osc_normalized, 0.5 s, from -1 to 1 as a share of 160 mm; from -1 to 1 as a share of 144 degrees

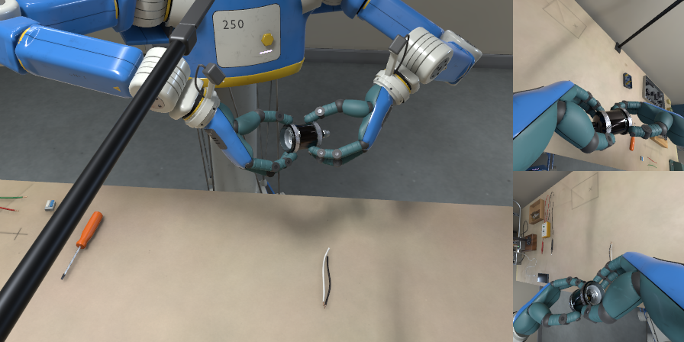R 532 -41 266, -15 97 -21, 57 -9 -81, 43, tips 15 18 124, 22 76 125, 4 75 125. L 527 11 258, -28 -94 -22, -76 7 65, 38, tips 15 -19 124, 21 -72 125, 4 -73 125. Base. Camera 1058 -235 742, -69 19 -70, 27 96 0

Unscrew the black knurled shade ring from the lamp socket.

[-0.007, 0.007, 0.002, 0.050, -0.341, 0.073, 0.41, -0.002, -0.056, 0.024, -0.001, 0.035, 0.011, 0.001, 0.007, 0.007, 0.002, -0.002, -0.008, -0.026, 0.164, -0.035, 0.51, 0.000, 0.000, 0.000, 0.000, 0.000, 0.000, 0.000, 0.000, 0.000, 0.000, 0.000, 0.000]
